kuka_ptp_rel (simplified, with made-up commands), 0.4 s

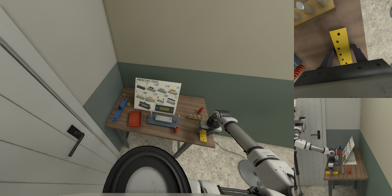R joints 102 86 -110 99 -97 70 16, 533 -398 21, 0 1 -100, -30 -95 -1, 57. Torso joints 611. Base. Head 0 49. Camera 248 0 714, 66 0 -75, 0 -100 0

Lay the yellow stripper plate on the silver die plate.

PTP_REL {A1 -0.03, A2 -0.11, A3 -0.14, A4 -0.06, A5 -0.11, A6 -0.12, A7 0.01}
GRIP(17.3)
